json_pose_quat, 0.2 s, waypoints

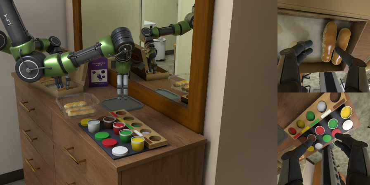R 475 -440 1098, 0 0 -100, -61 -79 0, 58, tips 0 -38 145, 12 37 146, -12 37 146. L 545 200 936, 0 -13 -99, 6 -99 13, 59, tips 0 39 145, 12 -37 147, -12 -37 147. Base. Camera -336 -1530 1588, 60 73 -34, 78 -63 2
{"right": {"position": [0.475, -0.440, 1.098], "rotation": [0.001, 0.947, -0.321, -0.001], "gripper": 0.058, "thumb": [0.000, -0.038, 0.145], "index": [0.012, 0.037, 0.146], "middle": [-0.012, 0.037, 0.146]}, "left": {"position": [0.545, 0.200, 0.936], "rotation": [0.063, 0.998, 0.030, 0.000], "gripper": 0.059, "thumb": [0.000, 0.039, 0.145], "index": [0.012, -0.037, 0.147], "middle": [-0.012, -0.037, 0.147]}, "base": [0.000, 0.000, 0.000]}

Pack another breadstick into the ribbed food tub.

{"right": {"position": [0.474, -0.440, 1.098], "index": [0.012, 0.036, 0.147], "middle": [-0.012, 0.036, 0.147]}, "left": {"position": [0.545, 0.200, 0.922], "rotation": [0.064, 0.997, 0.031, 0.003], "gripper": 0.060, "index": [0.012, -0.038, 0.147], "middle": [-0.012, -0.038, 0.147]}}
